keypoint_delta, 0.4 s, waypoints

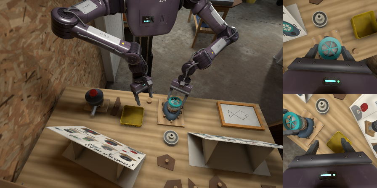R 37 702 518, 21 94 -26, -78 0 -62, 76. L 219 750 545, -22 91 -36, -86 0 51, 77. Base. Camera 902, 2 78 62, 100 -3 0

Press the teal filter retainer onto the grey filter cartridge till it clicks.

R500500500500500501501500500 L499509497511500492487500506 B500500500
